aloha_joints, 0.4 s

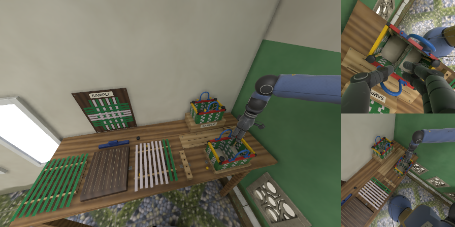R joints 114 63 -121 120 -76 4 10, 619 -416 240, -1 0 -100, -71 70 1, 21, tips 0 -23 176, 15 21 178, -15 21 178. Torso joints 802. Base. Camera 141 -6 827, 76 3 -65, 4 -100 -1
[1.982, 1.093, -2.120, 2.098, -1.330, 0.075, 0.166, 0.14, 0.000, -0.023, 0.176, 0.015, 0.021, 0.178, -0.015, 0.021, 0.178, 0.802, 0.000, 0.000, 0.000]

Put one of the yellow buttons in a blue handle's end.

[1.952, 1.070, -2.110, 1.851, -1.334, 0.112, 0.253, 0.14, 0.000, -0.023, 0.176, 0.015, 0.022, 0.178, -0.015, 0.021, 0.178, 0.804, 0.000, 0.000, 0.000]
